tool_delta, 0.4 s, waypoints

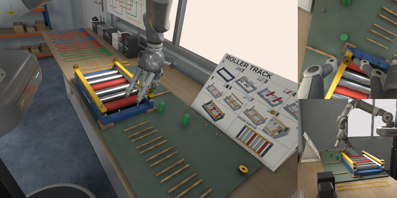R 40 418 671, 0 100 0, -59 0 -81, 32, tips 0 -29 176, 30 125 157, 0 27 178, -30 123 159. Base. Camera 1363, 5 58 81, 100 -8 0

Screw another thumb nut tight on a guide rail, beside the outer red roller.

R500500500500500505488t500504500i500500500m500493500r500502499 B500500501
